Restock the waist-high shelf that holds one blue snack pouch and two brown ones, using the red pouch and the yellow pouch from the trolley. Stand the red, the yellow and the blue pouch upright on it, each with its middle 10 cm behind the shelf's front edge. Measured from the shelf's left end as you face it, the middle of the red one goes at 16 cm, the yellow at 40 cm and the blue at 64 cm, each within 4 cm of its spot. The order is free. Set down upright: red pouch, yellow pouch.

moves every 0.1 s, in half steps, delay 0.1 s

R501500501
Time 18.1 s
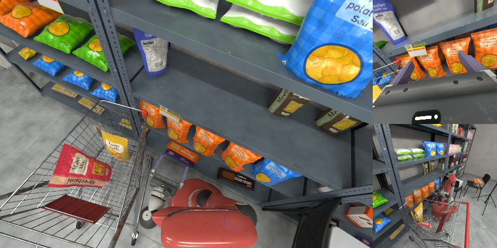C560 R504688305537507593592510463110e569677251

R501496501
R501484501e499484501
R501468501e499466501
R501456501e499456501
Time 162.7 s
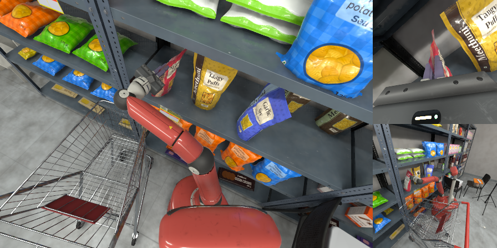C560 R490631389559503581574538444002e527651296

hold
hold
hold
hold
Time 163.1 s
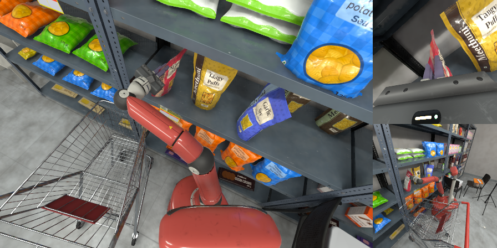C560 R490631389559503581574538444002e527651296

hold
hold
hold
hold
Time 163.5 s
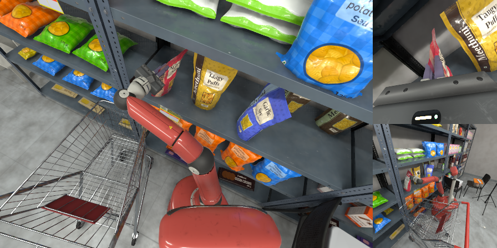C560 R490631389559504581574538444002e527651296

hold
hold
hold
hold
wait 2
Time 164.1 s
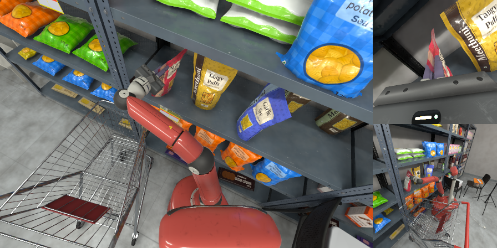C560 R490631389559504581574538444002e527651296

hold
hold
hold
hold
hold
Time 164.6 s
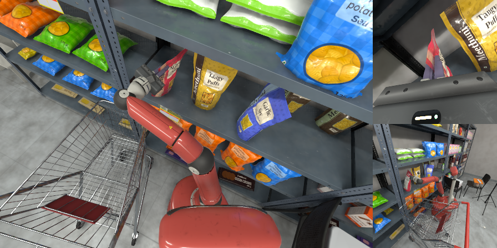C560 R490631389559504581574538444002e527651296

hold
hold
hold
hold
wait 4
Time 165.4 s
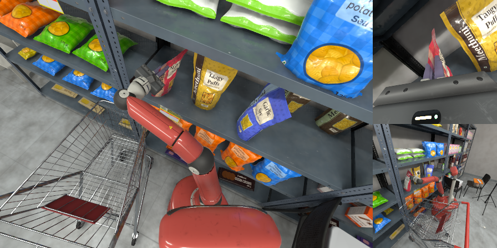C560 R490631389559504581574538444002e527651296

hold
hold
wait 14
R506500497501502501500
R507504496503502503500
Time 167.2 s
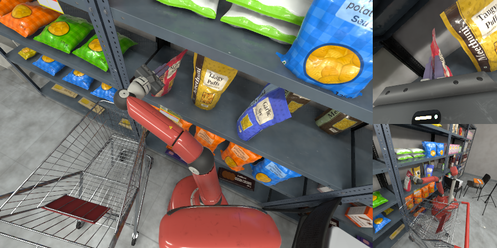C560 R490631389559504581574538444002e527651296

R510506493503500506500
R513508494504500507500
R513508494504500507500
R509506498504502504500
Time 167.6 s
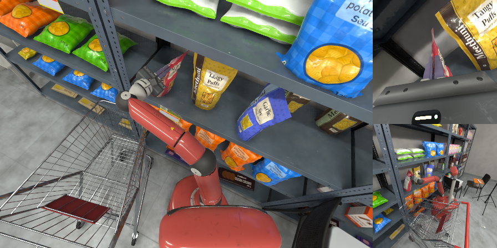C560 R492633388559504581572542445002e528650294

R506502497
hold
hold
hold
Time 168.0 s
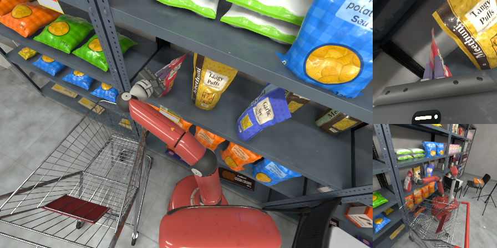C560 R492634388560503580571544445002e529650294

hold
hold
hold
hold
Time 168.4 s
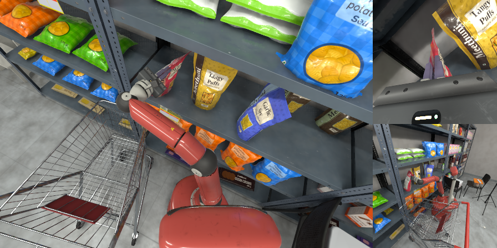C560 R492634388560503580571544445002e529650294

hold
hold
hold
hold
hold
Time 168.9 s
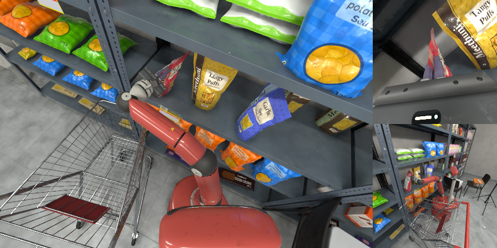C560 R492634388560503580571544445002e529650294

hold
hold
hold
hold
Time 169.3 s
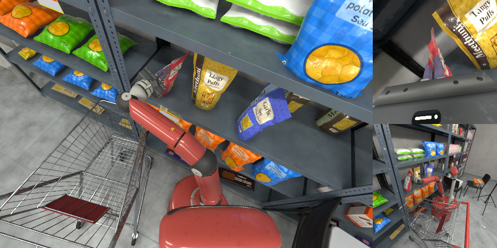C560 R492634388560503580571544445002e529650294

hold
hold
hold
hold
